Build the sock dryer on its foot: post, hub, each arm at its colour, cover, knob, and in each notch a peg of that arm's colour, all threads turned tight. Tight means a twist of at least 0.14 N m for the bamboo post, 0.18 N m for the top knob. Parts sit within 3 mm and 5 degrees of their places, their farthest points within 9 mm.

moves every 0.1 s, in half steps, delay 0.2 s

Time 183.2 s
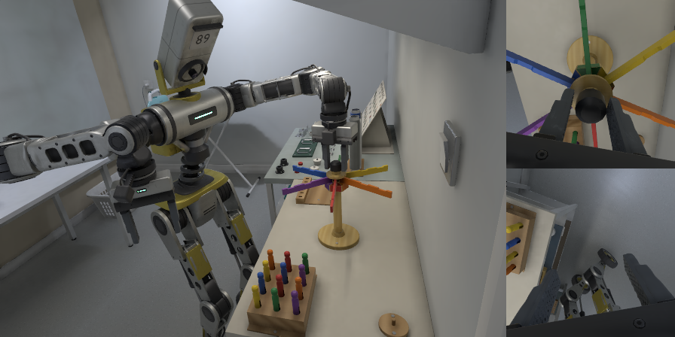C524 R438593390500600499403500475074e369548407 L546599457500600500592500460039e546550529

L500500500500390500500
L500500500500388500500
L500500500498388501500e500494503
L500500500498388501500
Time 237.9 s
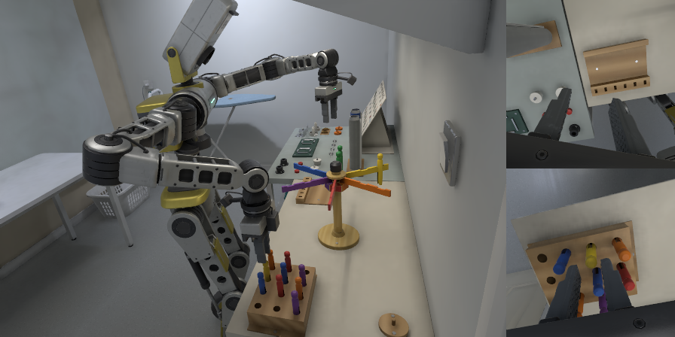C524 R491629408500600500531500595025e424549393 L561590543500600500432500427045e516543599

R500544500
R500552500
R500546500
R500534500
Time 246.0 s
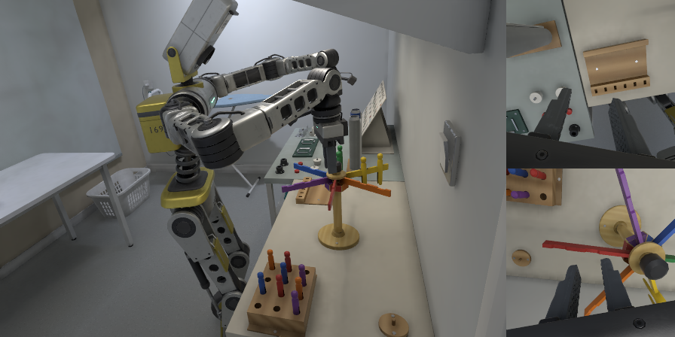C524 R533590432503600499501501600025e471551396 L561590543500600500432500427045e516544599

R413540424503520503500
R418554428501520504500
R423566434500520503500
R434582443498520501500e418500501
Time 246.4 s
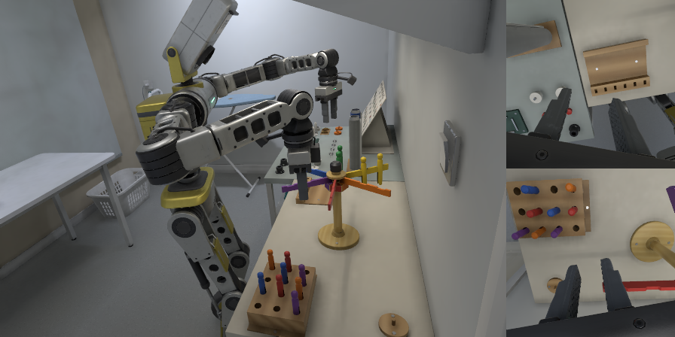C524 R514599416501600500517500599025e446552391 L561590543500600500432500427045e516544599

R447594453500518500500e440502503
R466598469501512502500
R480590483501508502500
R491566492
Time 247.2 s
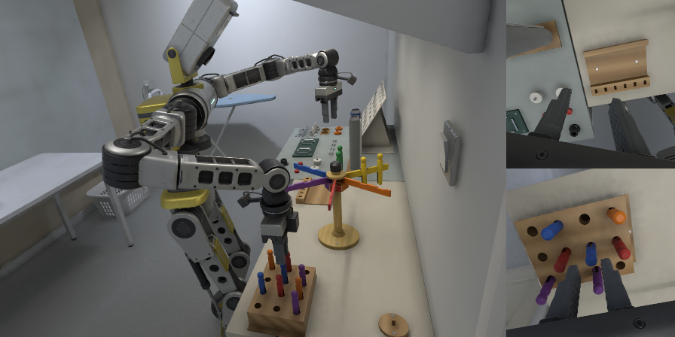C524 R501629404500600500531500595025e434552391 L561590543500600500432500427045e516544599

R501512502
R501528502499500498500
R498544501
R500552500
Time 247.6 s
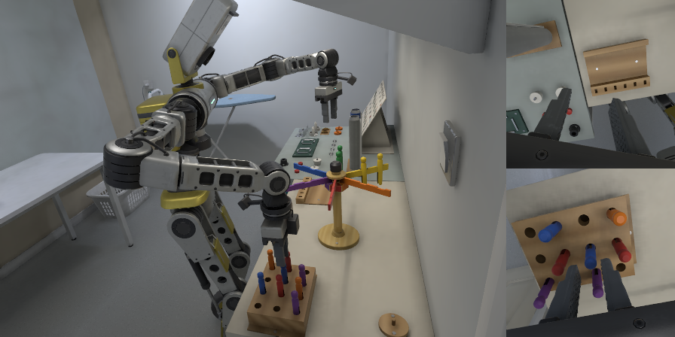C524 R502632405500600500531500595025e435552391 L561590543500600500432500427045e516544599

R500546500
R500534500
R500518500
hold
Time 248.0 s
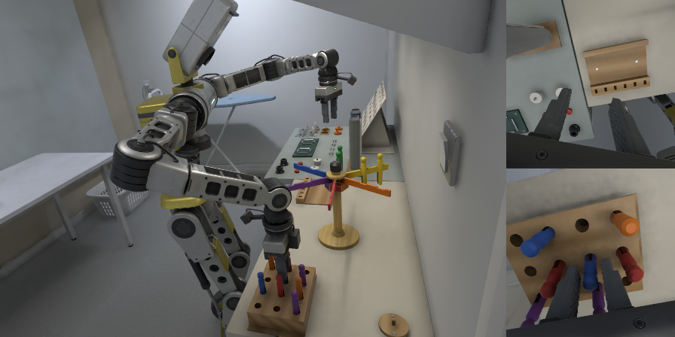C524 R502641405500600500531500595025e439553391 L561590543500600500432500427045e516544599

hold
R500500500500500500475
hold
hold
hold
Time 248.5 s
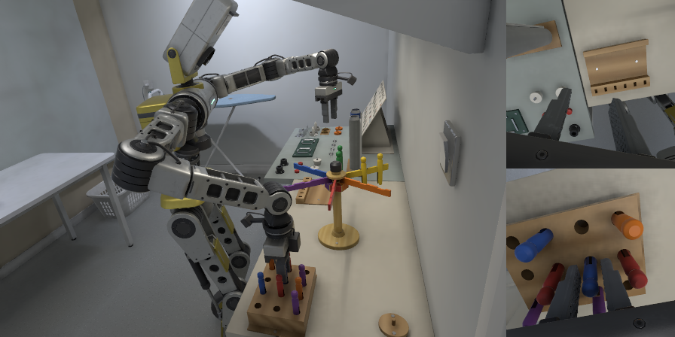C524 R502642405500600500531500595014e439553391 L561590543500600500432500427045e516544599

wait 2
R500486500
R500468500
R500442500
R501420502
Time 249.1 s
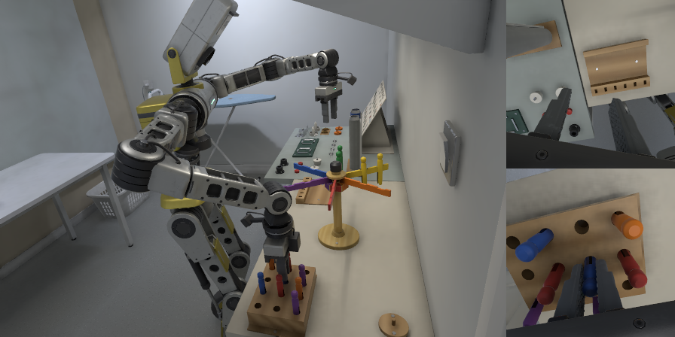C524 R502640405500600500531500595014e438552391 L561590543500600500432500427045e516544599

R502402506500502500500
R503394513500506503500e481502503 Le502500499
R507390530500512503500e502508499
R515390552500516500500
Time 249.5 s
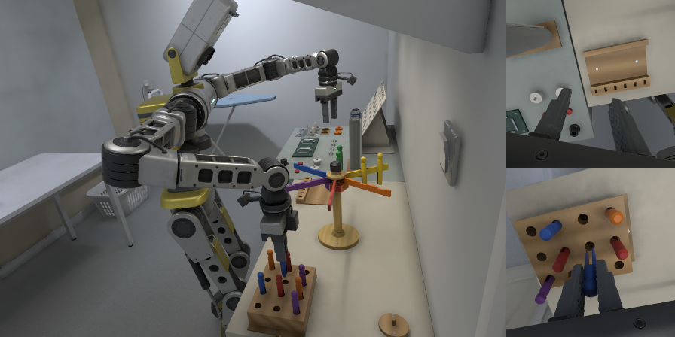C524 R502622406501600500532500595014e432551392 L561590543500600500432500427045e516544599

R522400573500520500500
R525412589501524502500
R529428603501524502500
R533440611500524500500
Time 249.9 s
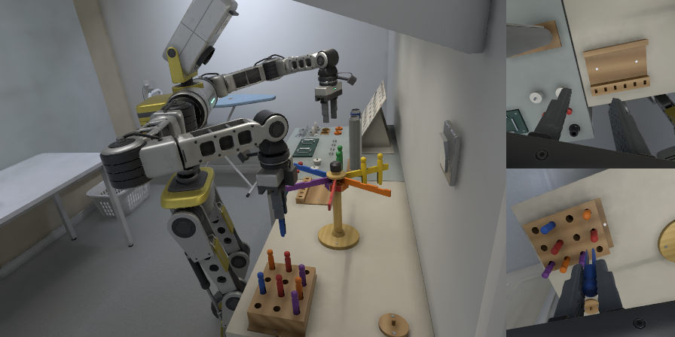C524 R505599418500600499544501590014e441552391 L561590543500600500432500427045e516544599

R534452615500524500500
R534462618502524499500e615480528
R535474622502524499500
R533480624503524500500
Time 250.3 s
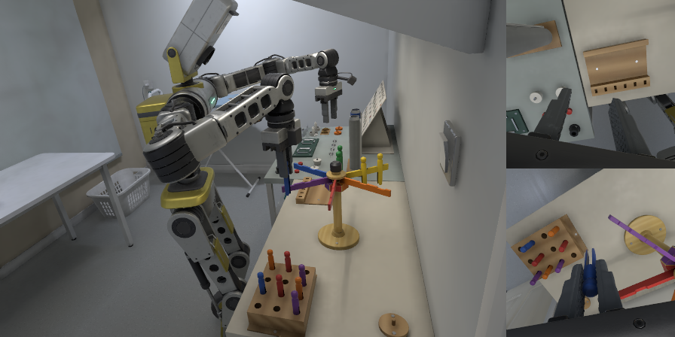C524 R512587442500600499559501581014e466549394 L561590543500600500432500427045e516544599

R535490622501522502500
R535498619500518500500
R528508602502514499500e579484569
R520514577e554492554
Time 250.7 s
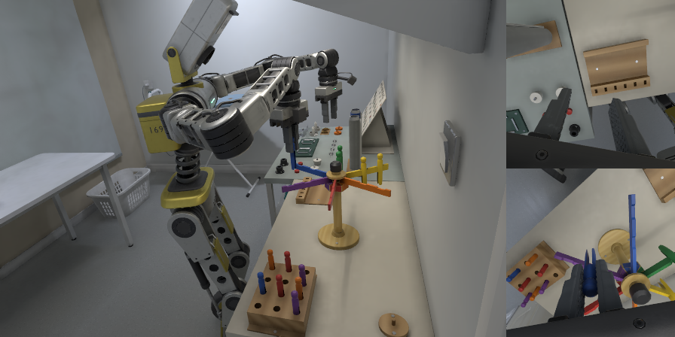C524 R520583468499600499572501570014e491546409 L561590543500600500432500427045e516544599

R513518544502502499500
R506522516
R503514503
R500504500
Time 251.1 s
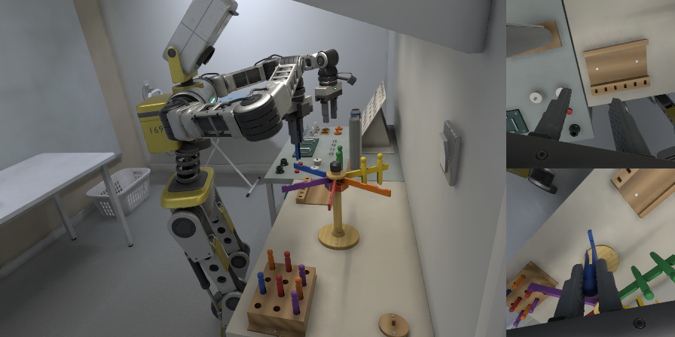C524 R524586483500600499575501566014e499545416 L561590543500600500432500427045e516544599

hold
hold
R500512497
R500524494500502500500
R500532497
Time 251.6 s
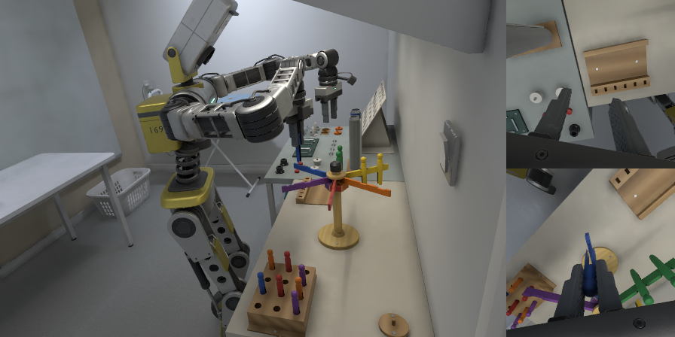C524 R524587483500600500575500566014e499546416 L561590543500600500432500427045e516544599

R500536500
R499546498
R499556498
R499554498
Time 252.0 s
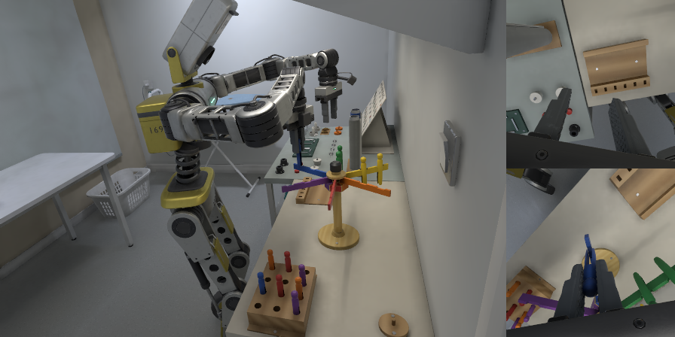C524 R524594482500600500576500566014e498550415 L561590543501600500432500427045e516544599

R499546498500498500500
R499538498
R499532498
hold
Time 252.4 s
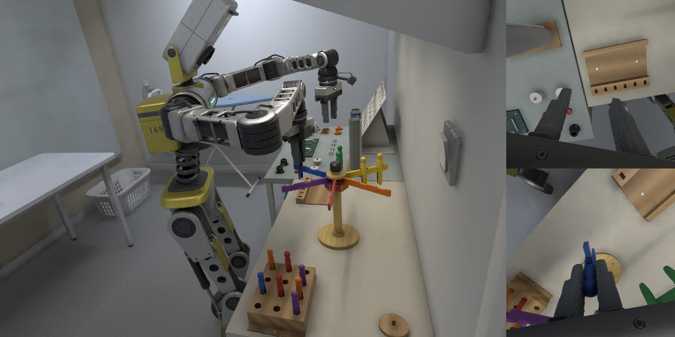C524 R524603482501600500575500566014e498554415 L561590543500600500432500427045e516544599

R499512498
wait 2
R500506500
R500500500500500503511
hold
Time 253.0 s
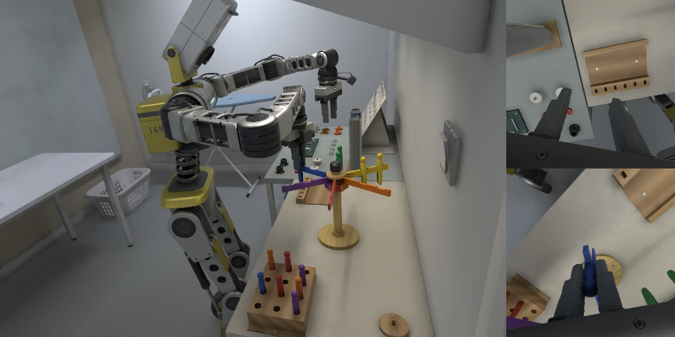C524 R524605482501600500575500566014e498554415 L561590543501600500432500427045e516544599

R500500500
hold
hold
hold
R500486500
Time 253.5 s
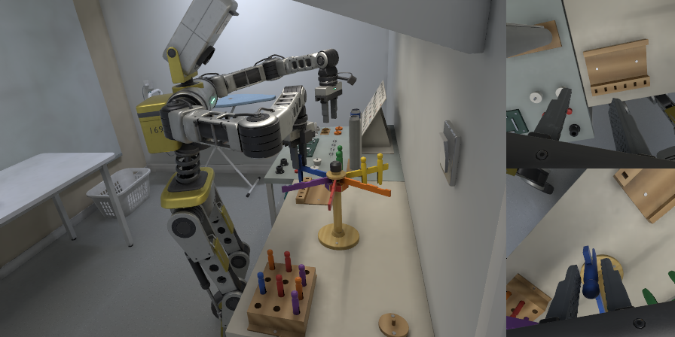C524 R524605482500600500575500566025e498554415 L561590543500600500432500427045e516544599

R500470500
R500452500
R499442498
R494452487500502500500e491472492
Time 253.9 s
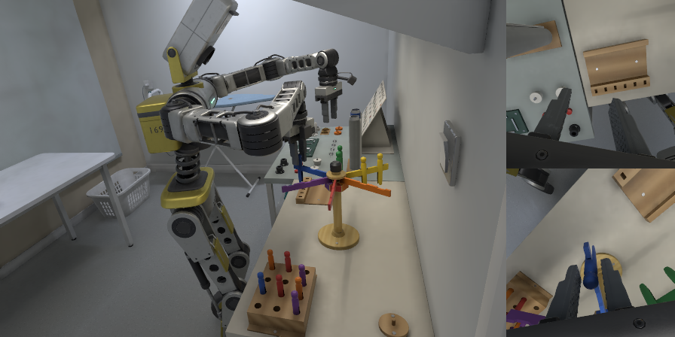C524 R524599482500600500575500566025e498552415 L561590543500600500432500427045e516544599

R487470469500508500500
R476490444500524500500
R467504423500542500500
R462516412500564500500
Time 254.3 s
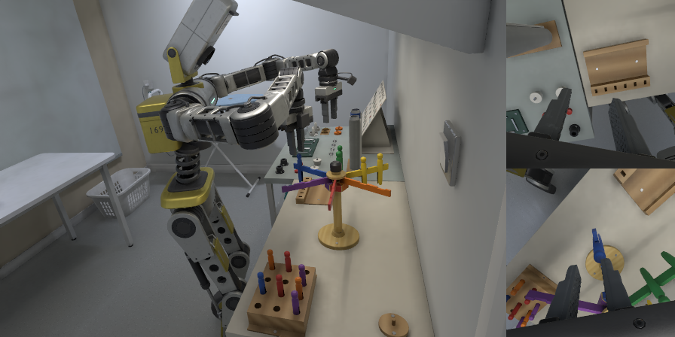C524 R521592475500600500580500560025e493548410 L561590543500600500432500427045e516544599

R462522412500580500500
R463526413500588500500
R463528413500590500500
R463530413498588501500
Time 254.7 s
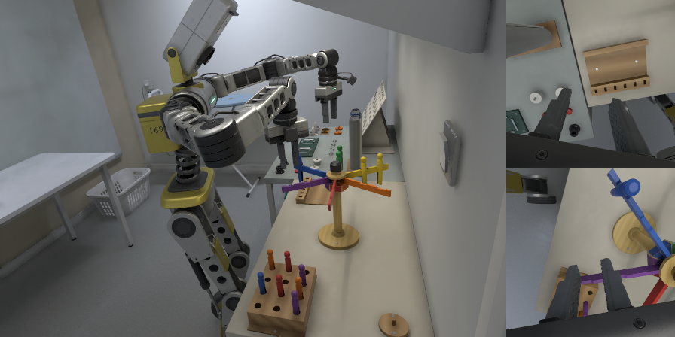C524 R513596456501600500600499508025e473551397 L561590543500600500432500427045e516544599

R463530413498588501500
R463532416500588500500
R463534416500588500500
R464536417500588500500
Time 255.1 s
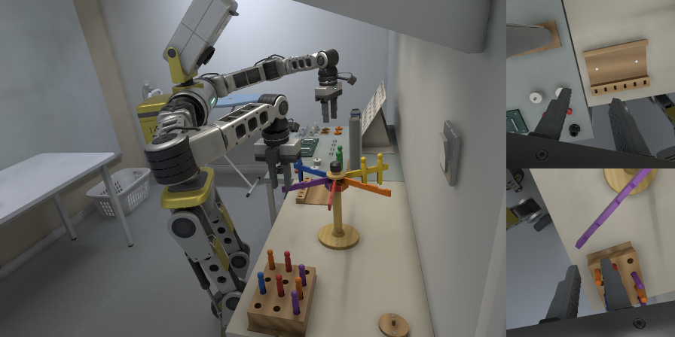C524 R505603438500600500583500444025e450552391 L561590543500600500432500427045e516544599

R464536417500588500500
R464538417497588500500e423498508
R464540417498588501500e432502510
R466546416500586500500e441498513
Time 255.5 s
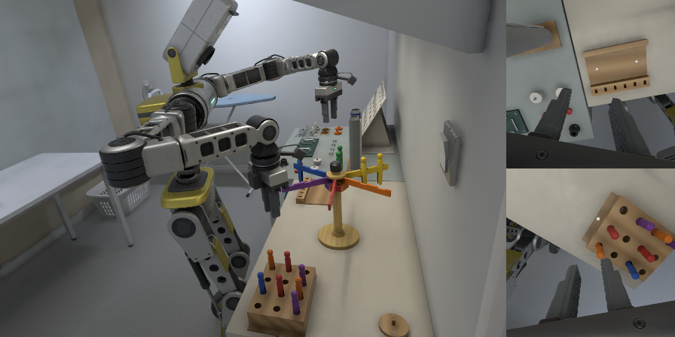C524 R497611420500600500530500405025e430551392 L561590543500600500432500427045e516544599

R466550419499578498500e451496513
R469552429497556500500
R476550444499532498500
R486544468500514500500
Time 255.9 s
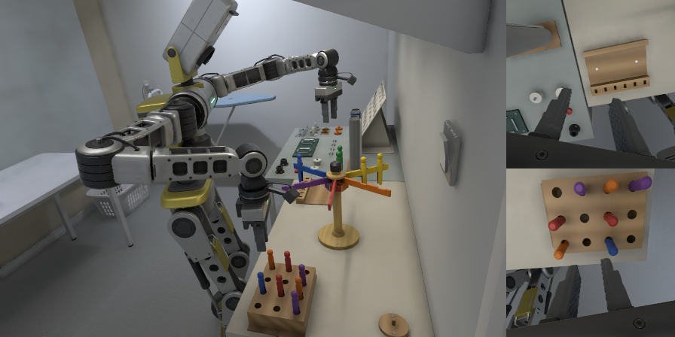C524 R490621402500600500475500403025e420551394 L561590543500600500432500427045e516544599

R494532487
R500516497
hold
hold
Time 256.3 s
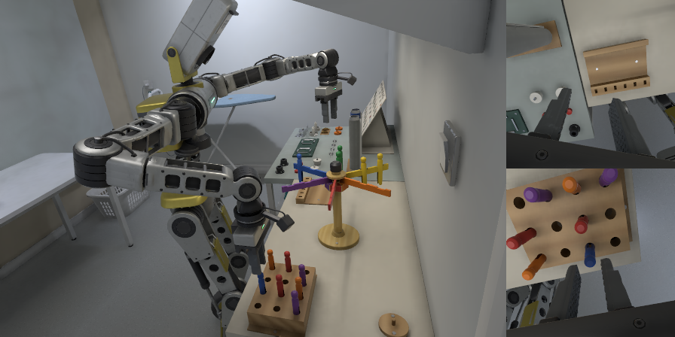C524 R488629398500600500469500405025e419550395 L561590543500600500432500427045e516544599

hold
R500514503
R500530503
R500544500
R499552498
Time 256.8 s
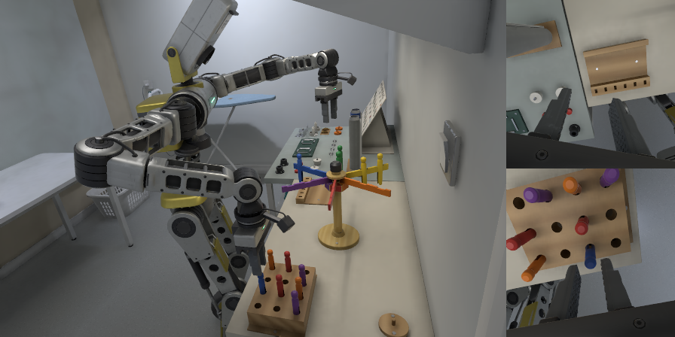C524 R488631398500600500469500405025e421550394 L561590543500600500432500427045e516544599

R500548500
R500536500
R500518500
hold
